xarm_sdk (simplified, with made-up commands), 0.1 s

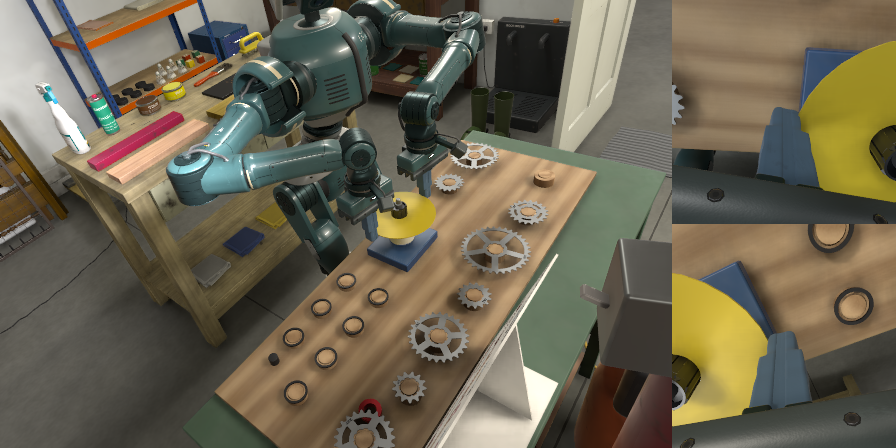R 389 -305 117, 1 -1 -100, -17 -99 0, 0. L 413 -133 117, 1 1 -100, -16 -99 -1, 0. Base. Camera 878 -834 774, -57 51 -65, 76 63 -17
right.set_servo_cartesian([389.3, -304.5, 116.8, 179.8, -0.6, -9.9])
right.set_gripper_position(0)
left.set_servo_cartesian([412.6, -132.9, 116.9, -179.5, -0.4, -9.1])
left.set_gripper_position(0)
base.move(0.0, 0.0, 0.0)

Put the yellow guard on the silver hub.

right.set_servo_cartesian([389.3, -301.5, 106.8, 180.4, -0.7, -9.7])
right.set_gripper_position(1)
left.set_servo_cartesian([411.7, -135.6, 106.9, -180.2, -0.4, -9.2])
left.set_gripper_position(1)
